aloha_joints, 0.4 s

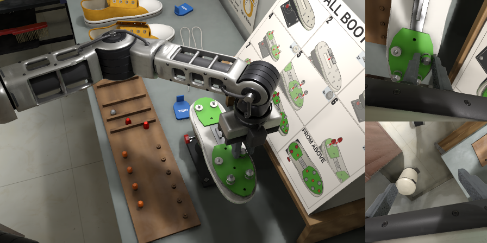R joints 127 34 -89 111 -53 99 -100, 321 -98 355, 0 0 -100, 0 100 0, 110. L joints 87 38 -77 63 -98 100 137, 565 294 180, 0 0 -100, 92 40 0, 23. Torso joints 357. Base. Camera 474 -176 873, -5 61 -79, 100 9 0
[1.525, 0.662, -1.337, 1.092, -1.702, 1.738, 2.393, 0.21, 2.221, 0.598, -1.552, 1.930, -0.926, 1.727, -1.750, 1.00, 0.357, 0.000, 0.000, 0.000]

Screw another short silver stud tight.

[1.515, 0.660, -1.316, 1.091, -1.715, 1.747, 2.914, 0.08, 2.221, 0.598, -1.552, 1.930, -0.926, 1.727, -1.750, 1.00, 0.357, 0.000, 0.000, 0.000]
